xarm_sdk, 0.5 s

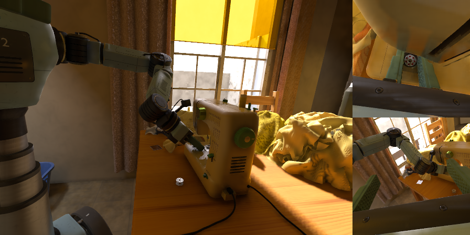R 433 -40 364, -16 98 -7, 98 15 -12, 110. L 497 389 60, 51 57 -64, 74 -67 0, 22. Camera 735 -111 295, -54 80 -24, 82 57 5
right.set_servo_cartesian([433.2, -40.5, 363.9, -119.8, -81.9, 38.9])
right.set_gripper_position(850)
left.set_servo_cartesian([496.6, 388.8, 60.4, 180.0, -50.3, 48.2])
left.set_gripper_position(173)

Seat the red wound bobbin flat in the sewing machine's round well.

right.set_servo_cartesian([433.5, -40.5, 363.8, -119.8, -81.9, 38.8])
left.set_servo_cartesian([484.3, 374.5, 77.6, 179.7, -49.8, 49.0])
left.set_gripper_position(177)
